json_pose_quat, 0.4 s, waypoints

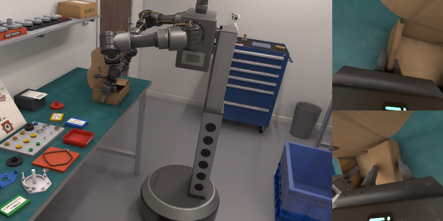R 536 -77 81, 34 31 -89, 0 -94 -33, 57. L 538 134 21, 32 -1 -95, 0 -100 0, 13. Base. Camera -39 1702 791, 11 -89 -44, -98 -17 11
{"right": {"position": [0.536, -0.077, 0.081], "rotation": [0.164, -0.971, 0.029, -0.170], "gripper": 0.057}, "left": {"position": [0.538, 0.134, 0.021], "rotation": [0.003, 0.987, 0.000, 0.161], "gripper": 0.013}, "base": [0.000, 0.000, 0.000]}

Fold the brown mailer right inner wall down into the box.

{"right": {"position": [0.537, -0.086, 0.049], "rotation": [0.067, -0.983, 0.009, -0.172], "gripper": 0.028}, "left": {"position": [0.542, 0.135, 0.014], "rotation": [-0.001, 0.985, 0.003, 0.173]}}
